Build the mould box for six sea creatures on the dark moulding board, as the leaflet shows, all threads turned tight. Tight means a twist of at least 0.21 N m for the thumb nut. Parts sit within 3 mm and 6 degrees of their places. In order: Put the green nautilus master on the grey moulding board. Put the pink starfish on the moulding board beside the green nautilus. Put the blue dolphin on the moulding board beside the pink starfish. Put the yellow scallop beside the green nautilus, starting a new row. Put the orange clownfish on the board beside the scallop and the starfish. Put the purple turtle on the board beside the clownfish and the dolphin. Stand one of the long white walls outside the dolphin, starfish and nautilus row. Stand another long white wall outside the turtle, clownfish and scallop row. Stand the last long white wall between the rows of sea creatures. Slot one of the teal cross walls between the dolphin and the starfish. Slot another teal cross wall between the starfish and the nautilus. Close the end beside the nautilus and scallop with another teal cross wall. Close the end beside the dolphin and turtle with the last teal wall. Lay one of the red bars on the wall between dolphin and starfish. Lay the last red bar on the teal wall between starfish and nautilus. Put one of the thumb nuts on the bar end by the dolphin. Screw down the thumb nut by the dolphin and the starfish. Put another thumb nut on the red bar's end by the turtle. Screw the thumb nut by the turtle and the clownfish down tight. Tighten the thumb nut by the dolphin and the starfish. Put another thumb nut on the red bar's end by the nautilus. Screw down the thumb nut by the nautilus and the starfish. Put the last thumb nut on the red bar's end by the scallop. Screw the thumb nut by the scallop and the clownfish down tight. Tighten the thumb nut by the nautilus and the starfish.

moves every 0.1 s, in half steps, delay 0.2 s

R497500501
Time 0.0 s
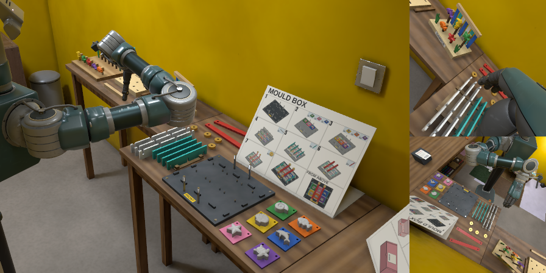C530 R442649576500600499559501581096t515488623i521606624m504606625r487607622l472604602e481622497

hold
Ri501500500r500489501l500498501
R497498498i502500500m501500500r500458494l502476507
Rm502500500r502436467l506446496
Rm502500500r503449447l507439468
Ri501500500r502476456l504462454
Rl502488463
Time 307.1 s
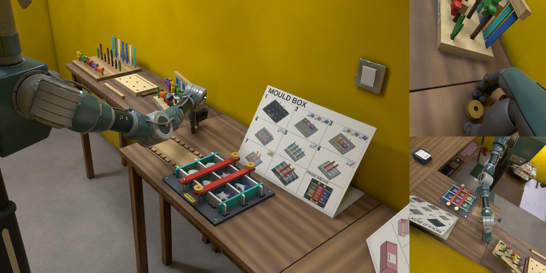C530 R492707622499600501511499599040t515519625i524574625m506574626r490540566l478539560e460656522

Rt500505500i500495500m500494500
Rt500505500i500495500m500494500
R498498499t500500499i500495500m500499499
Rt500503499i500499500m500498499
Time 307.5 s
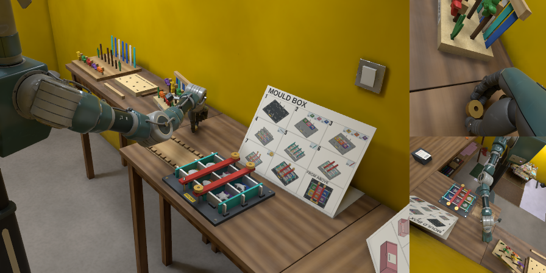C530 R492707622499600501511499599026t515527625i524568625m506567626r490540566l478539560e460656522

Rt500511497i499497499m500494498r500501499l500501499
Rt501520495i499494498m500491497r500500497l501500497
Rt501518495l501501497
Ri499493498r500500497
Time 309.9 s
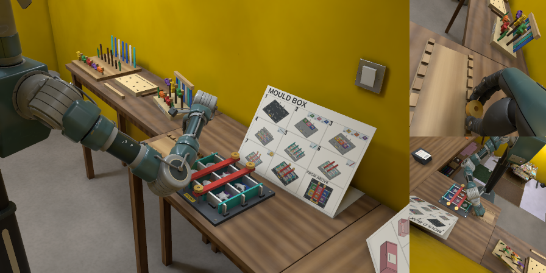C530 R489693569500600502466499594021t515529624i524565625m507565626r490543556l478542551e476665471

R494480369499468502500
R494480369500468500500
R493478371500468500500
R494482376499468502500
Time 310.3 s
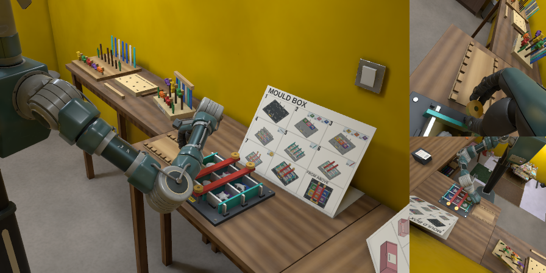C530 R488689543500600501446499584021t515529624i524565625m507565626r490543556l478542551e477659449

R493490398499474502500
R495500426499482502500
R496508461499490502500
R499510484
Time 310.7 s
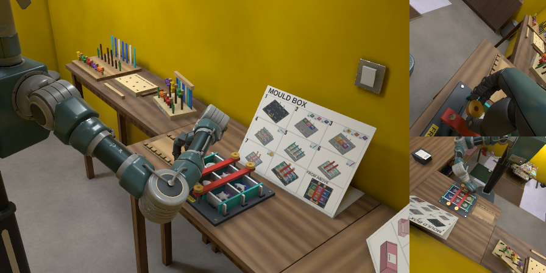C530 R486686519500600502429499571021t515529624i524565625m507565626r490543556l478542551e476647430

hold
hold
hold
R496502499501500498500
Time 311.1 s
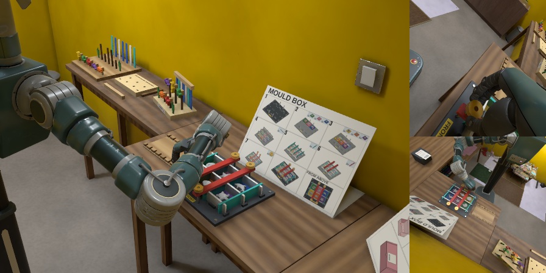C530 R486688514499600501426499568021t515529624i524565625m507565626r490543556l478542551e474646426

R496504499
R496506499501500498500
R497504501
R497506501
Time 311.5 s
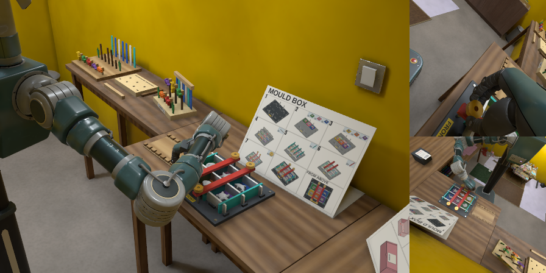C530 R486688514500600502426499568021t515529624i524565625m507565626r490543556l478542551e474646426

R497506501
R497506501
R497506501
Rt503516496i498493498m499491497
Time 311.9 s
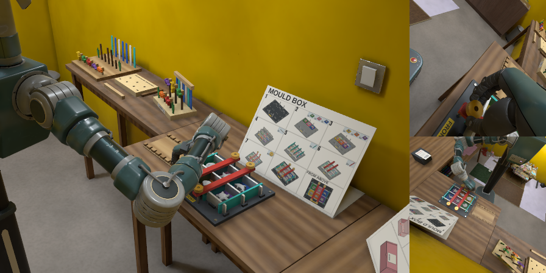C530 R486690514500600502426499568021t515529624i524565625m507565626r490543556l478542551e474646426

hold
hold
R498500499i499493498
R498504499502500501500
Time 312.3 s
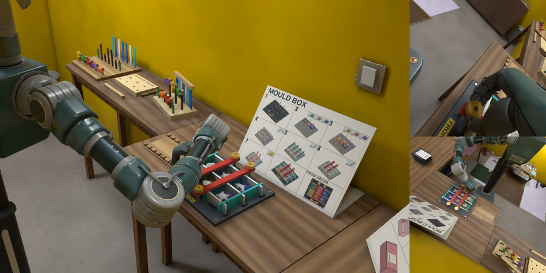C530 R486690514500600502426499568021t517528625i523565625m506565626r490543556l478542551e474647426

hold
R497504498t500516495
Rt500517495i499492498
Rt500516496
